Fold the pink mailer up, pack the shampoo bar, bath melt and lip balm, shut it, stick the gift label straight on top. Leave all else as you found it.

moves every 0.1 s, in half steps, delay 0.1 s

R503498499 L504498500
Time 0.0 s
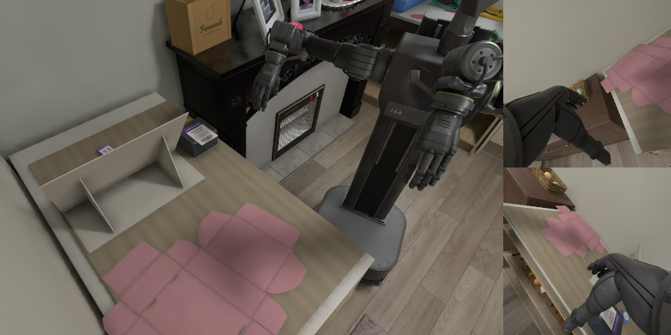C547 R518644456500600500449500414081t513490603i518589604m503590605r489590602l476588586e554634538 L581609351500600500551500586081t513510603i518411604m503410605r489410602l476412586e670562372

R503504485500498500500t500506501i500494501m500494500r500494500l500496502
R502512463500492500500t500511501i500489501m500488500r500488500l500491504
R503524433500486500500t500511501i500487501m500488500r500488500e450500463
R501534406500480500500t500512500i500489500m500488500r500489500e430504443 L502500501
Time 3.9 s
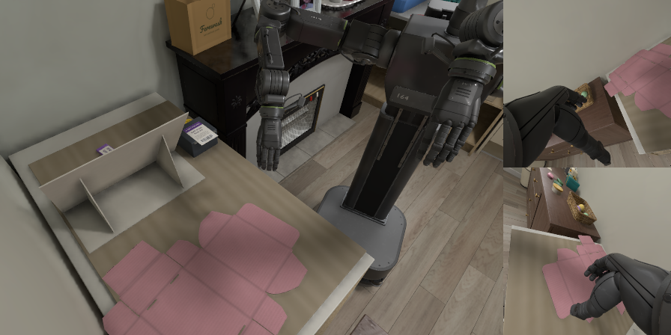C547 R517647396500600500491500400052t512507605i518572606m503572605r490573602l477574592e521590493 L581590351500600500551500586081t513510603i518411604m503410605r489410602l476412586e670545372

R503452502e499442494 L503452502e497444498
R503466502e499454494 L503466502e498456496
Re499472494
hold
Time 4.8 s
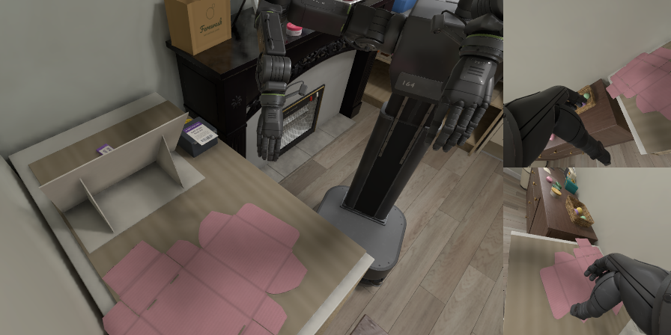C547 R517641396500600500491500400052t512507605i518572606m503572605r490573602l477574592e521582493 L581584351500600500551500586081t513510603i518411604m503410605r489410602l476412586e670537372

L504498500 B504498494
B514493482
B527487466
R492504497501500498500 B538481453
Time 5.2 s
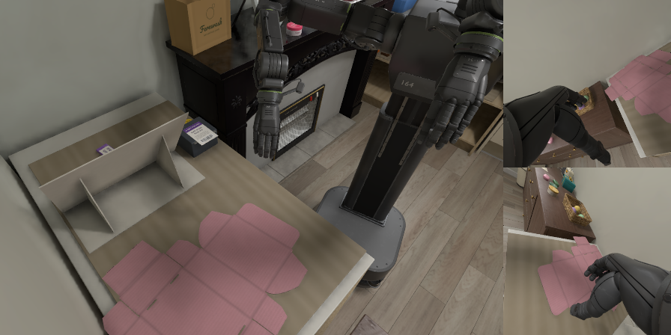C547 R511639400499600500486499401052t512507605i518572606m503572605r490573602l477574592e517582495 L573583352500600500555500584081t513510603i518411604m503410605r489410602l476412586e660537367

B544477444
B547476440
B545477442
B539480449
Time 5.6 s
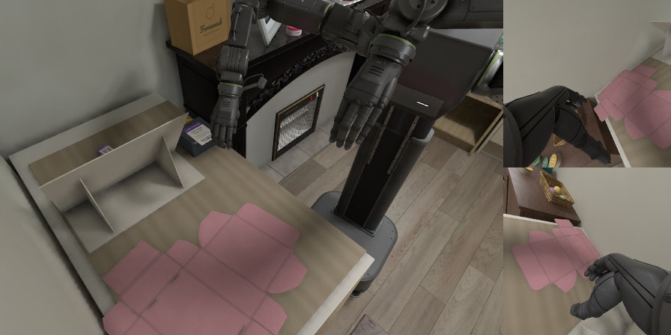C547 R481641412500600500470500405052t512507605i518572606m503572605r490573602l477574592e506582506 L534584354501600500568499574081t513510603i518411604m503410605r489410602l476412586e626537356

B530485462
B518491477
hold
R511494498
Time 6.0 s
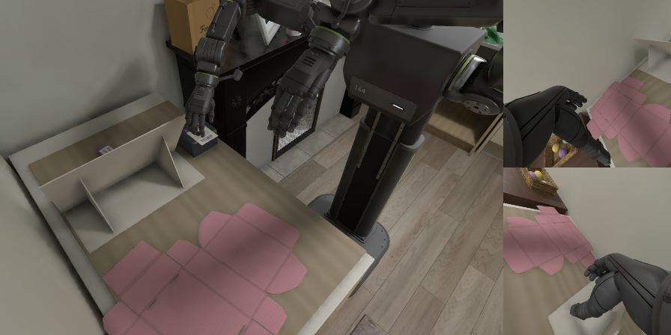C547 R470641421500600500463500407052t512507605i518572606m503572605r490573602l477574592e502582512 L518584359501600500573500568081t513510603i518411604m503410605r489410602l476412586e611537353

hold
hold
hold
hold
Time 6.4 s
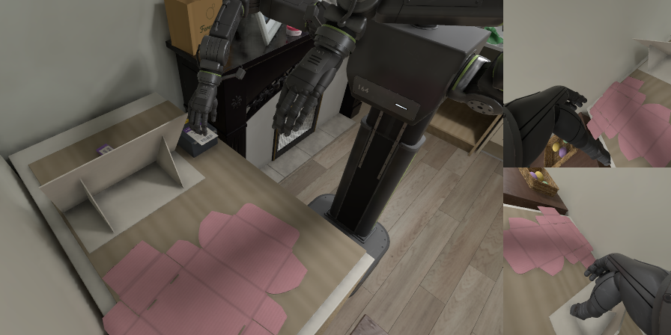C547 R471640420500600500463500407052t512507605i518572606m503572605r490573602l477574592e502582512 L520584359500600500573500568081t513510603i518411604m503410605r489410602l476412586e610537353

hold
hold
hold
hold
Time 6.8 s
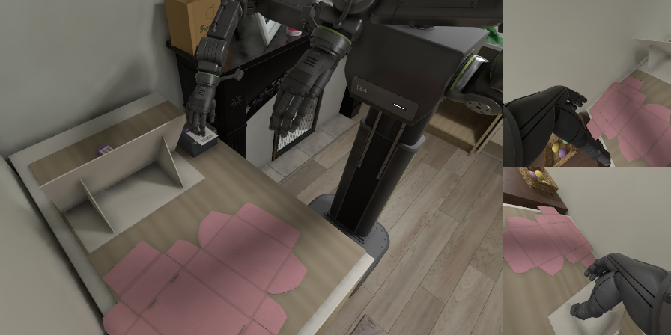C547 R471640420500600500463500407052t512507605i518572606m503572605r490573602l477574592e502582512 L520584359500600500573500568081t513510603i518411604m503410605r489410602l476412586e611537353

hold
hold
hold
R504494505500502500500
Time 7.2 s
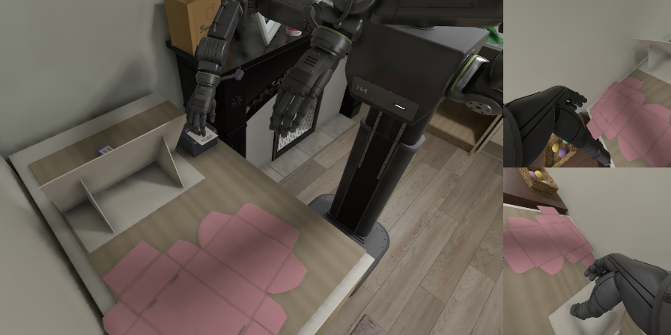C547 R471641420500600500463500407052t512507605i518572606m503572605r490573602l477574592e502582512 L519584359500600500573500568081t513510603i518411604m503410605r489410602l476412586e610537353

R502488511501504503500
R500482522502508504500e508498513
R498478532502512504500e515494521
R497472541504518505500e519498529
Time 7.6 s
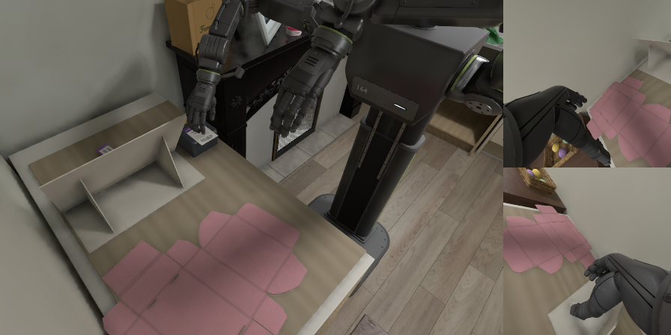C547 R470639423499600501460500408052t512507605i518572606m503572605r490573602l477574592e503582514 L519584359500600500573500568081t513510603i518411604m503410605r489410602l476412586e610537353

R500466545501522506500e524506537
R503464547501526506500e526514541
R507462545498528506500e528520542
R514462538497528505500e523530534
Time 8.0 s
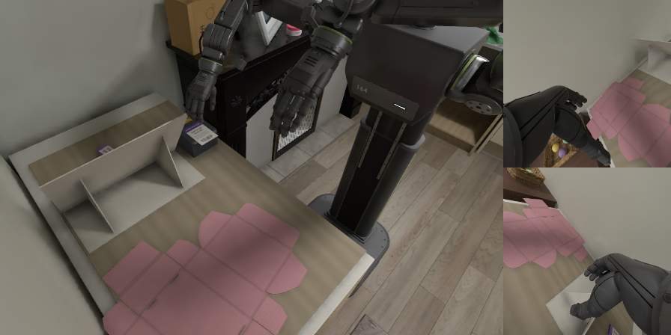C547 R470634430496600501449499414052t512507605i518572606m503572605r490573602l477574592e507584520 L519584359500600500573500568081t513510603i518411604m503410605r489410602l476412586e610537353

R518462528494528506500e521540530
R524462515491526506500e515544521 Le498502499
R528462501488524507500
R533460490487522506500e499548502
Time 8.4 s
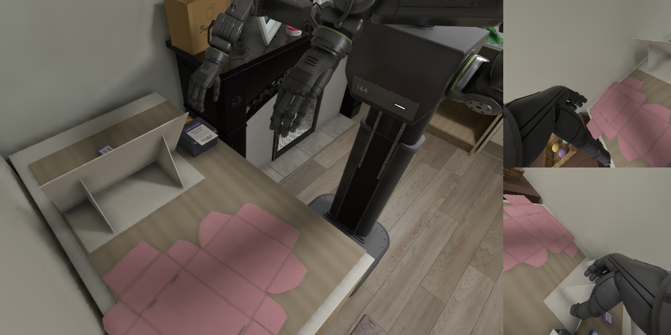C547 R472628433493600498437494423052t512507605i518572606m503572605r490573602l477574592e510591525 L519584359500600500573500568081t513510603i518411604m503410605r489410602l476412586e610537353

R535460480486518507500e493548493
R537458472485516509500e486544484
R535458468485512509500e484542480
R533458467485510509500e481536474
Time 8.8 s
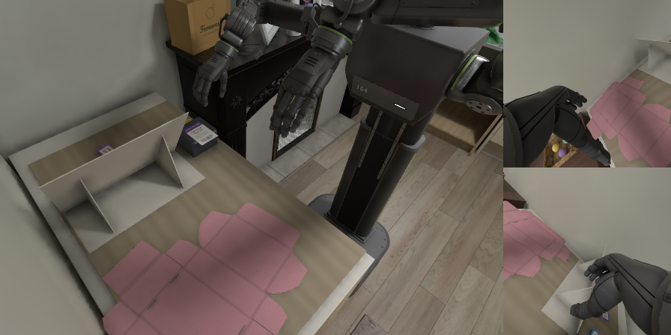C547 R477622429488599491430485430052t512507605i518572606m503572605r490573602l477574592e509598523 L519584359500600500573500568081t513510603i518411604m503410605r489410602l476412586e610537353

R531460467486506510500e481530474
R527466472489504510500e483522475
R520474480491504506500e487512480
R515482488495502504500e491508485
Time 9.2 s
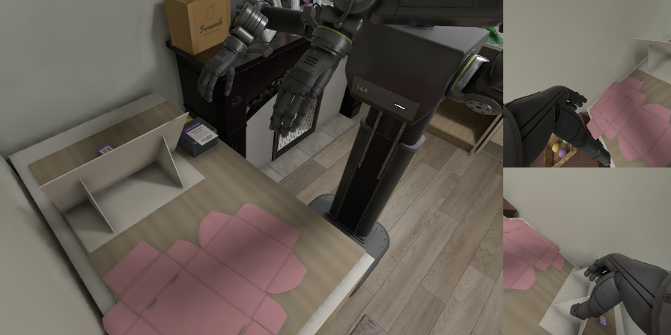C547 R481616424483597485429477434052t512507605i518572606m503572605r490573602l477574592e507601520 L519584359500600500573500568081t513510603i518411604m503410605r489410602l476412586e610537353

hold
R507494497
hold
hold
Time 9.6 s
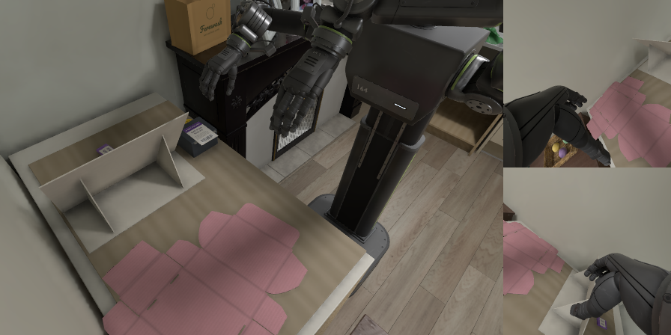C547 R481616424483597484429476434052t512507605i518572606m503572605r490573602l477574592e506602519 L519584359500600500573500568081t513510603i518411604m503410605r489410602l476412586e610537353

hold
R496516483e490518479 L502522489499506502500t500496501i500504501m500504500r500505500l500503502
R488536464e481532464 L500550478500512504500t500490501i500510501m500510500r500510500l500507504
R477560435e469544444 L497584465498520506500t500489501i500513501m500512500r500512500l500509504
R470578414e466554428 L493608452497526508500t500487500i500512500m500512500r500512500l501510504
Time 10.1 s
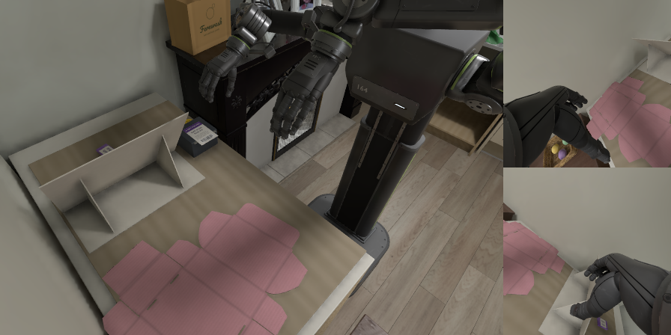C547 R480618421483597484429476434052t512507605i518572606m503572605r490573602l477574592e504605515 L519588358499600499575501566074t513504605i518418606m503417605r490417602l476417588e611539350

R466590402 L493622445496532509500t500496500i500501500m500501500r500506500l500505502
R465596396499500502500 L493628441497536512500t500486500i500506500m500504500r500505500l500504502
R465598396 L493630441497538512500t500497500i500502500m500504500e505572437
R465600396 L492630438497538512500t500489500i500505500m500504500e504578438
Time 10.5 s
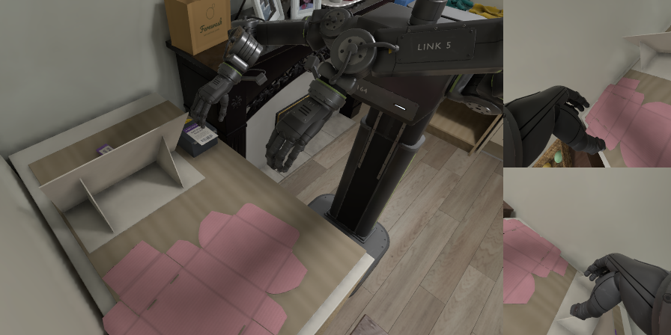C547 R473634405483597484429477434052t512507605i518572606m503572605r490573602l477574592e499616501 L517608348493600498586507550051t513490605i518428606m503425605r490427602l476425592e612549340

R465600396 L492630438497538512500t500503500i500500499m500503500
R465602396 L491630437496540514500m500501500e505608437
R465602396 L490632434496540514500i500499500e505614441
R463600395e516564394 L491632432494538513500
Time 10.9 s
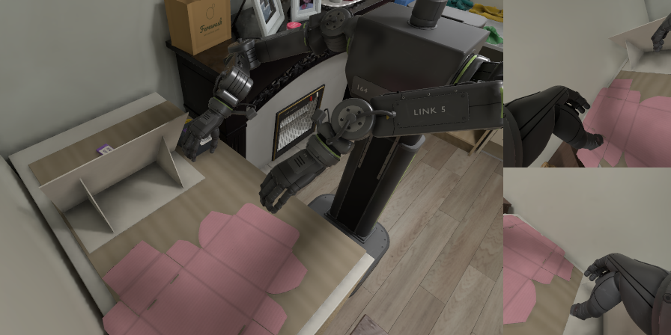C547 R468647391483597484429477434052t512507605i518572606m503572605r490573602l477574592e499626486 L515626340488599498593512534051t513492605i518428605m503428605r490427602l477426592e612563331

R463600395 L492632435494536513500e500614460
R464600398 L493634441495534511500e493614470
R464602398 L493636448495532511500e488616478
R464602401 L494638451495528511500e488624485
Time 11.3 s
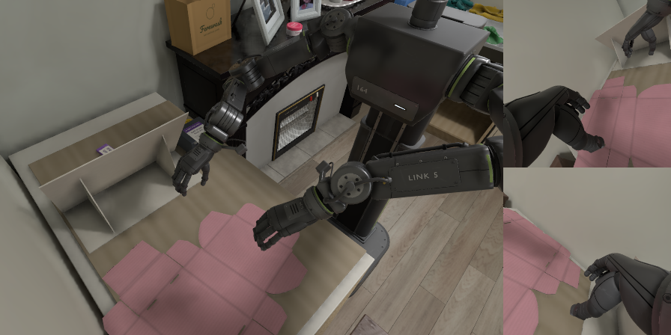C547 R462663375483597484429477434052t512507605i518572606m503572605r490573602l477574592e502634469 L513646330482598499597518515053t513493605i518428605m503428605r490427602l477426592e612579326

R466604404 L494640458496524509500
R471606417 L496642462497520508500e492644502
R480600442 L495642468497516508500e494656513
R489588469 L497638475498512506500
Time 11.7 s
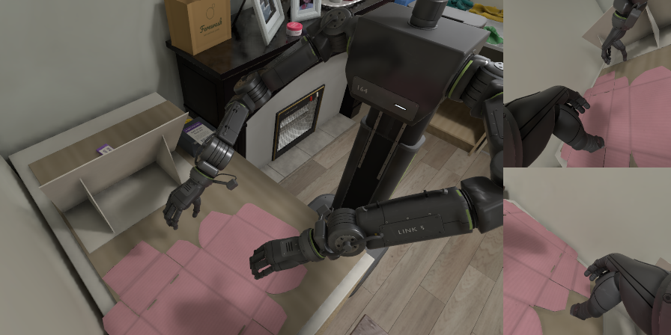C547 R456679360483597484429477434052t512507605i518572606m503572605r490573602l477574592e507636452 L511667324478598501598522501053t513493605i518428605m503428605r490427602l477426592e610599325

R498560489 L501622484
L503600492
L504566498
L503536499499500502500
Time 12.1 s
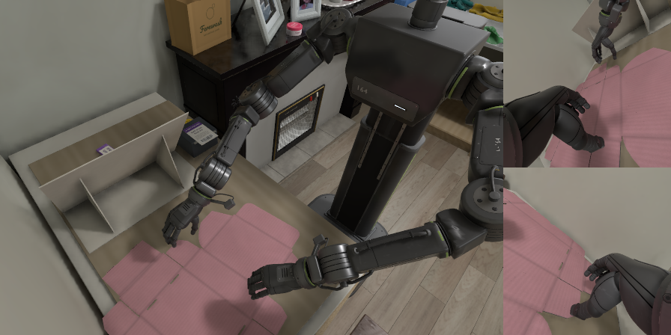C547 R455688357483597484429476434052t512507605i518572606m503572605r490573602l477574592e510638448 L511686321477597501597523497053t513493605i518428605m503428605r490427602l477426592e610617329

L503514502
hold
hold
hold
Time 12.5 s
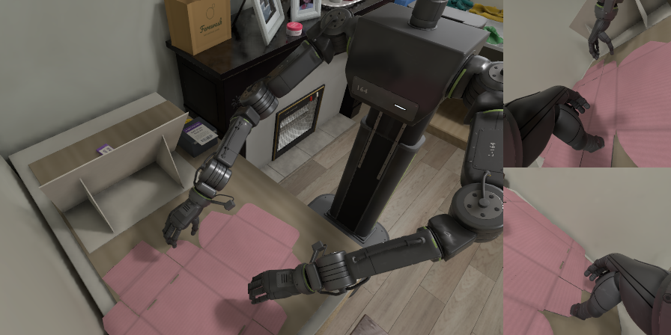C547 R455688357482597483429476434052t512507605i518572606m503572605r490573602l477574592e510638448 L511689321476597501597524496053t513493605i518428605m503428605r490427602l477426592e610620330

hold
hold
R501498503 L502494504
L504494505
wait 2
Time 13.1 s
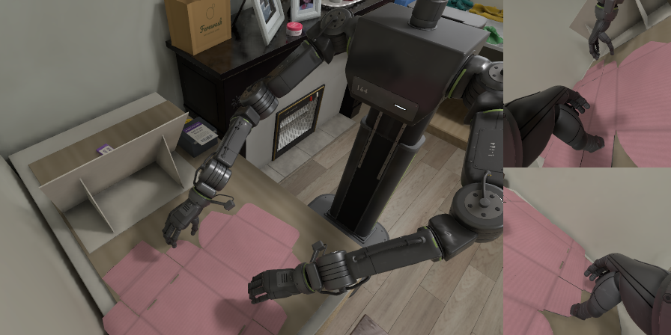C547 R455688357482597483429476434052t512507605i518572606m503572605r490573602l477574592e510638448 L511688321476597501597524496053t513493605i518428605m503428605r490427602l477426592e610619330

hold
hold
R502520501 L501518503
R504542500 L499538502
R504560500 L498558503
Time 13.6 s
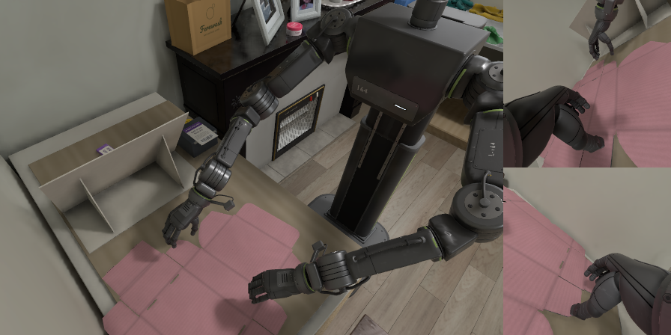C547 R455691357482597483429476434052t512507605i518572606m503572605r490573602l477574592e511638447 L511690321476597501597524496053t513493605i518428605m503428605r490427602l477426592e609621331

R507564497 L498564503
R512550493 L493552507
R516532489 L488534511
R515514491 L488516511
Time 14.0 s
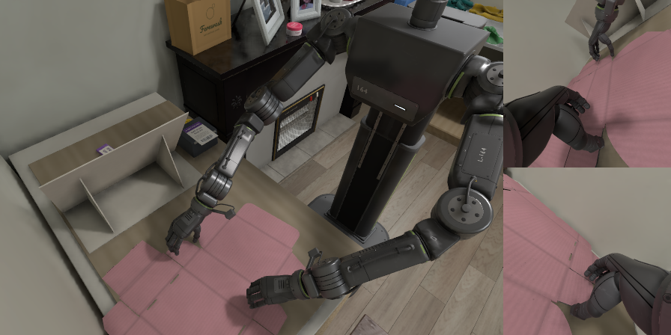C547 R456699356482597483429476434052t511507605i518572606m503572605r490573602l477574592e514640443 L509699321476597501597524496053t513493605i518428605m503428605r490427602l477426592e607629336

R511506498t501499500
R511504505t503498500 L499500509
R515500517t505497500 L504498512
R528500535t506496500 L512498522t503498500
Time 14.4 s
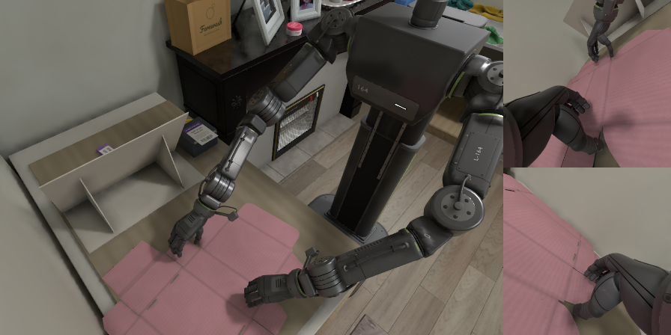C547 R458699356482597484429476434050t510510604i518572606m503572605r490573602l477574592e515641443 L509699323476597501597524496055t510495604i518428605m503428605r490427602l477426592e605629337

R538500551t505495500 L523498534499500502500t504498500e516466472
R549500560t503493500 L532498547
R555500562 L541496555501500503500t504500500
R558500561t501493500e502526582 L550498556t504500500
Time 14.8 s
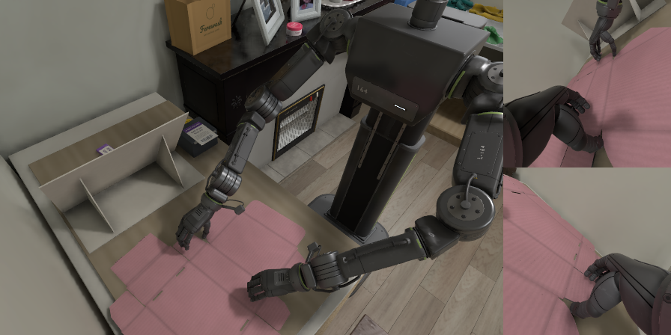C547 R464699364482597483429476434052t515508604i518572606m503572605r490573602l477574592e514646456 L512699328475597500597525496052t513493604i518428605m503428605r490427602l477426592e607622332

R561500561e504522579 L557498551
R561502561500500500500t500495500e506518575 L564500544t501500500e468408494
R564502560t499496500 L567500541t499501500e490438493
R566502560t498496500 L563500543499498497500e507464490
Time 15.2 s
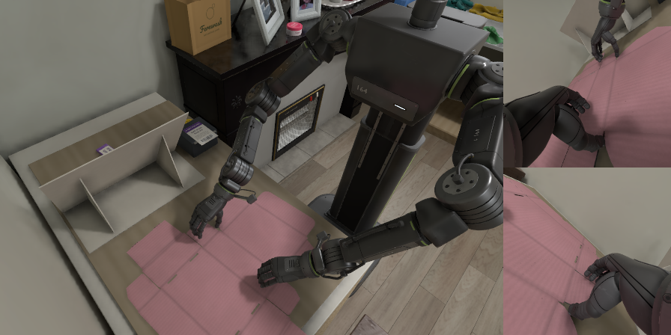C547 R472699372482597483429475434053t515507605i518572606m503572605r490573602l477574592e515649468 L520699336474597501597526496052t514492604i518428605m503428605r490427602l477426592e601606331

R566502560 L561500546t499501500e515474488
R564502560 L557500549t499501500e520484487
R562502562t499495500 L556500550e516486489
R564502560 L556500550e519492489
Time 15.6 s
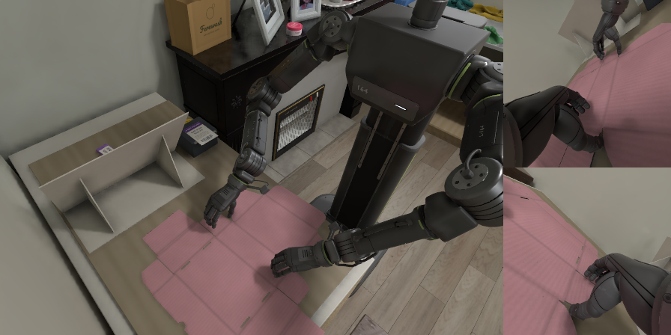C547 R483699382482597483429475434053t513507605i518572606m503572605r490573602l477574592e517651479 L529699343475597500597525497052t512493604i518428605m503428605r490427602l477426592e603602329

R564504560t499495499 L556500550e522494488
R564504560t499496499 L555500552t501502500e525498487
R564504560 L553500551e524504489
R564502560 L553500551e526506489
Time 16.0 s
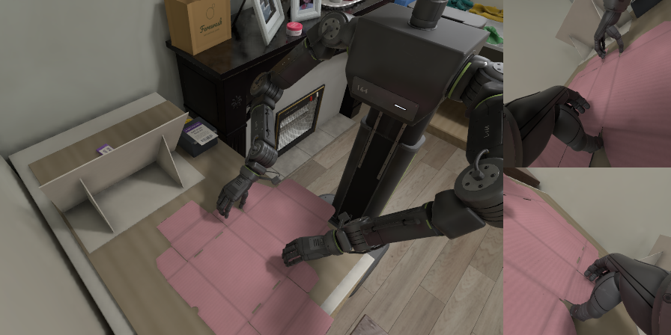C547 R491699390482597483429475434053t512507604i518572606m503572605r490573602l477574592e519652488 L537699350475597500597525497053t512493604i518428605m503428605r490427602l477426592e606601327

R564502560 L553500551e526506489
R565502558t500495500 L553500551e525512490
R565502558 L553500551t502501501e525512490
R565502558 L554500549e524514492
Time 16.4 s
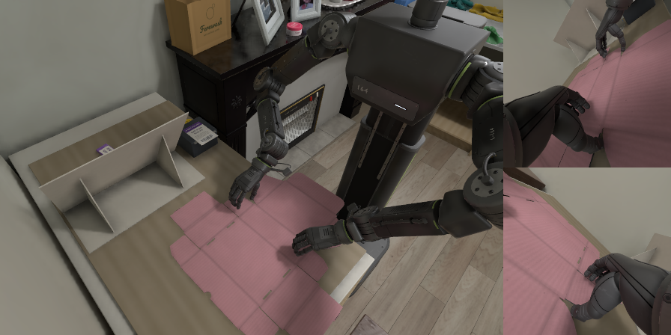C547 R500699398482597483429475434053t512507604i518572606m503572605r490573602l477574592e522652497 L545699357475597500597525497053t512494604i518428605m503428605r490427602l477426592e610602326

R564502560t501495500 L554500549e529522492
R556502553 L547500545e532524492
R546500544 L538498537e532522492
R529486533t501495500 L529484521e538510489
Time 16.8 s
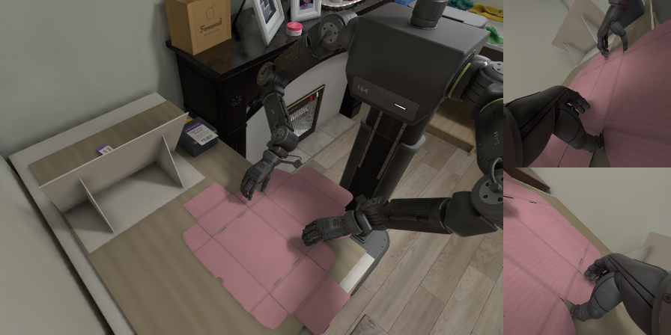C547 R509699406482597483429476434053t512506604i518572606m503572605r490573602l477574592e525650504 L552699364476597500597524497053t512494605i518428605m503428605r490427602l477426592e614605325

R511468526 L523466505e545494486
R502448518 L516448498t501500499e552478482
R499440513t500503500 L512440496t500500499e550476485
R500450507t500504500 L508452498e536476488
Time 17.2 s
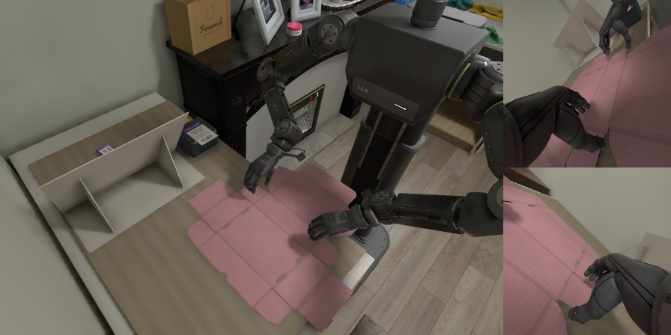C547 R510693410482597483429476434057t513502604i518572606m503572605r490573602l477574592e524647507 L555693365476597500597524497054t514494605i518428605m503428605r490427602l477426592e621603322

R500470504t500504500 L504470500t499500500e524486492
hold
hold
hold
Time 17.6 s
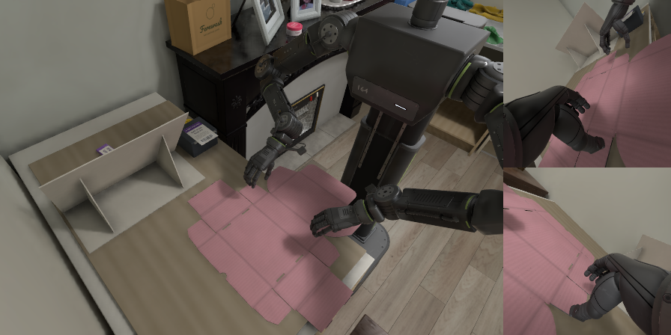C547 R510690410482597483429476434054t513506604i518572606m503572605r490573602l477574592e523646508 L555689365475597501597525497054t513494604i518428605m503428605r490427602l477426592e624602321

hold
hold
hold
L501500498
L501502498
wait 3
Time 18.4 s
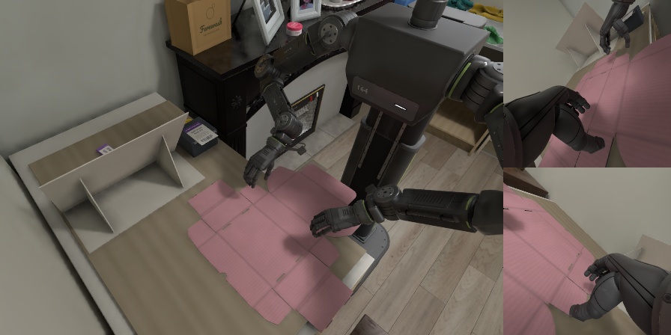C547 R510690410482597483429476434054t513506604i518572606m503572605r490573602l477574592e523646508 L555690365475597501597525497054t513494605i518428605m503428605r490427602l477426592e624602321

hold
B493496500
B479489501
B465482501
B457478502
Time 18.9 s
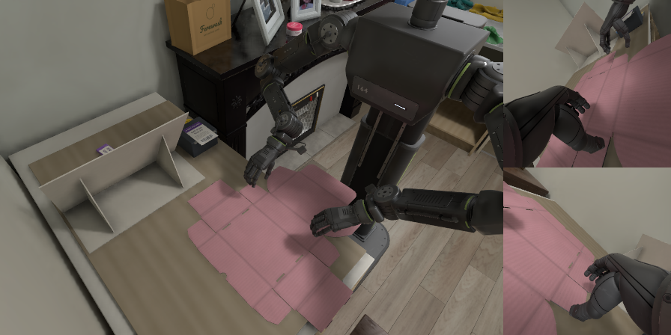C547 R511690414482597484429476434054t513506604i518572606m503572605r490573602l477574592e526646516 L557690369476597501597524497054t513494605i518428605m503428605r490427602l477426592e628602329

B456478501
B463481501
B476488501
hold
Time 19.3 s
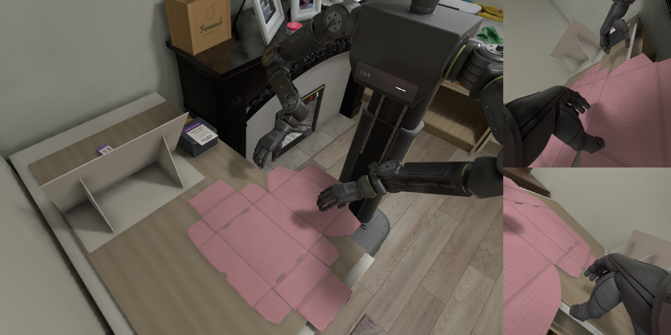C547 R519689434482597483429475434054t513506604i518572606m503572605r490573602l477574592e531646531 L564689389475597500597525497054t513494605i518428605m503428605r490427602l477426592e634602345

L498504489
hold
hold
hold
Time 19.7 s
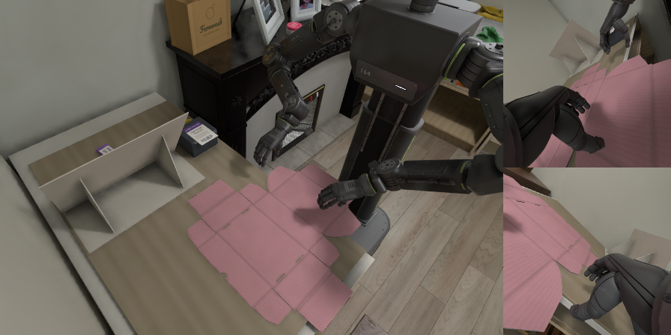C547 R518690433482597484429476433054t513506604i518572606m503572605r490573602l477574592e531646531 L564690387476597501597524497054t513494605i518428605m503428605r490427602l477426592e634602345

hold
hold
hold
R512502477504488498500t500499500i500502500m500502500r500502500l500502500 L511494526500492504500t500498500i500501500m500502500r500502500
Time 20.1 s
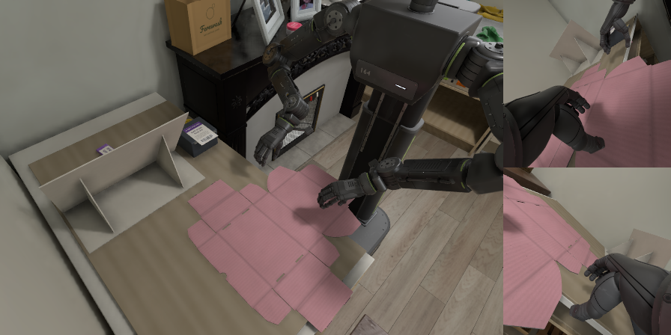C547 R519690434482597483429476434054t513506604i518572606m503572605r490573602l477574592e531646532 L564690388475597501597525497054t513494605i518428605m503428605r490427602l477426592e634602346

R523504458508478495500t500494500i500507500m500507500r500507500l500506498 L522488557499484509500t500496500i500502500m500501500l500502500e514550504
R534506436512466493500 L536482595497474515500t501486499i500507500m500504500r500502500e525596514
R537508424514460493500t500495500 L545480618498468518500t500497500i500501500m500501500e534638529
R538508420515458491500 L550476625497466519500t500502500e532662549
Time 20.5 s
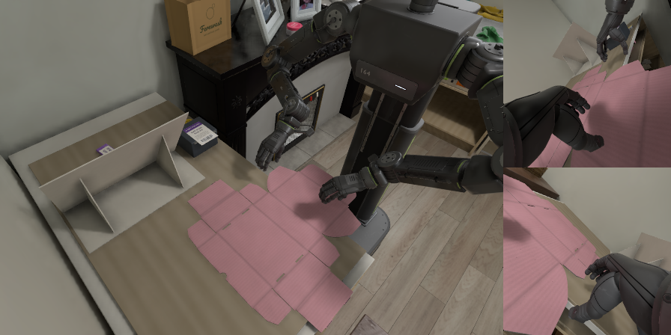C547 R522691427486598486437480425065t513501604i518579606m503578605r490579602l477579590e529648525 L567688397471596498596529505043t513486604i518432605m503430605r490429602l477428592e636613347

R537508421514458493500 L551476628497464519500i500498500e545684574
R537508421515458491500 L549492620498466518500e581700607
R539508421514458490500 L550518611499468516500e613696635
R542510417514456490500 L544542583500476512500e616654630
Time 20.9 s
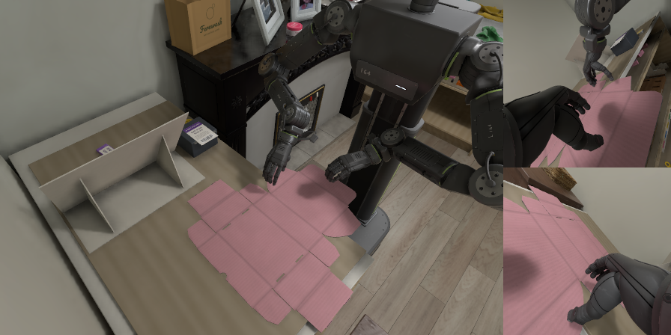C547 R527693415493599492454489412067t513500604i518579606m503579605r490580602l477580590e526650512 L574685416463592491590538521048t513491604i518430605m503430605r490430602l477428592e645641360

R543512416514456490500 L536558554497484508500e596600602
R535520427513462492500 L522552529e563552565
R526532445509472494500 L513534513
R516542468505482496500
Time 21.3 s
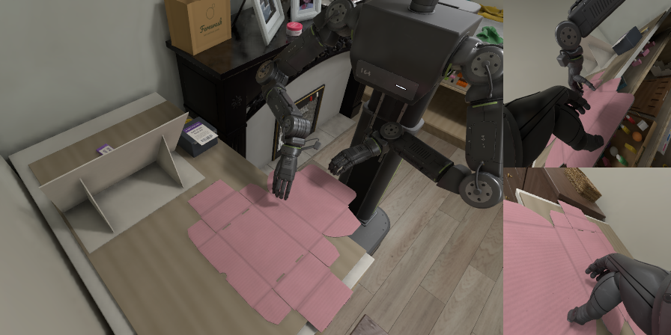C547 R534695403499600498474498403067t513500604i518579606m503579605r490580602l477580590e524650499 L578693424460591487586542528048t513491604i518430605m503430605r490430602l477428592e657654373

R507548485
R505538496
R503524499
hold
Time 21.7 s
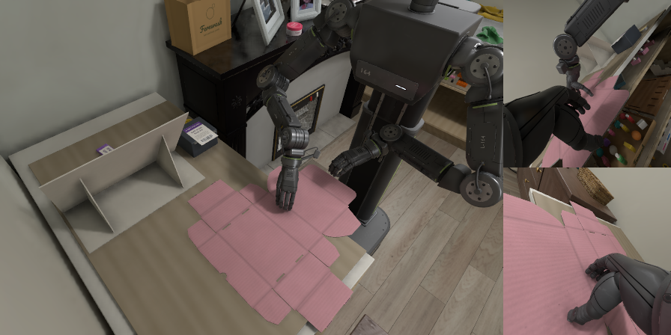C547 R535701400500600499480499402066t513500604i518579606m503578605r490580602l477580590e525651497 L579694425460591487586542528048t513491604i518430605m503430605r490430602l477428592e658654374

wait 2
Ri500500499m501502501
L500500500
Rm501503501
R501514506503500499500m501503502
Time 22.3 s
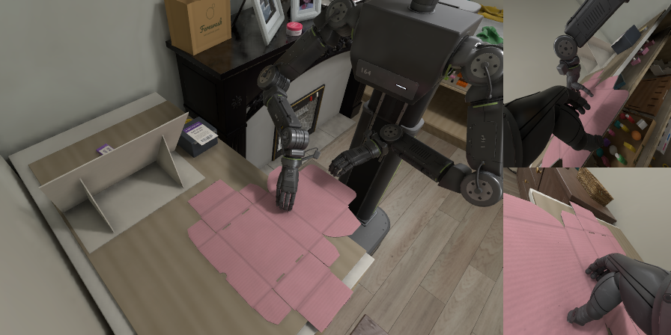C547 R535701400500600499480499402067t513499604i518579605m503578605r490580602l477580590e525651496 L579694425460591487586542528048t513491604i518430605m503430605r490430602l477428592e658654374

Rt500501501m501504502 L498500499
Ri500500501
Rt500501501m501504502
R502516504
Rm502505502
Rm501502501
Rt500507500i500497500m500499500
Rt500514500i500493500m500497500 L498506499
Rt501518500i500492500m500496500 L497526498e514508511
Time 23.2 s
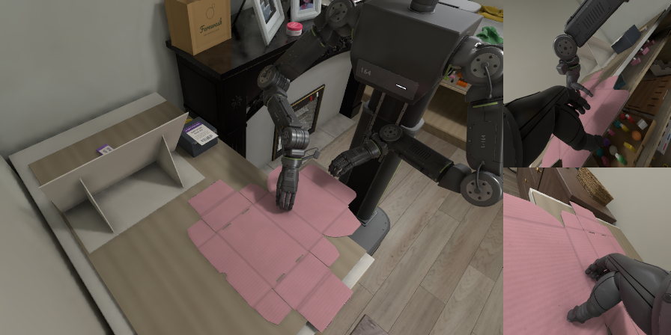C547 R535701400500600499480499402065t512500605i517578606m503578605r490580602l477580590e525651496 L579694425460591487586542528048t513491604i518430605m503430605r490430602l477428592e658654374

Rt501516501 L494544494e520512520
Rt501511501i500496501m501498501 L487554487e525514523
Rt501507500i500498500 L478550479e520510520
Rt501504500i501500500m501500501 L472534473
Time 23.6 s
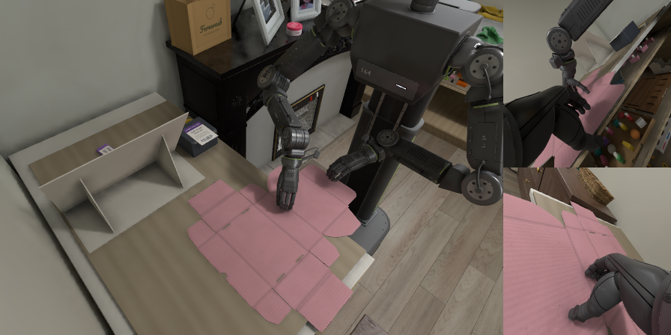C547 R535701400500600500480500402062t512502605i517576606m503578605r490580602l477580590e525651496 L577701423460591486586542528048t513491604i518430605m503430605r490430602l477428592e661656377

Rt501502500i500501500 L469514470
Rt501501500 L471490472
Ri500502500 L475470477
Rt501500500m501501500 L480452480
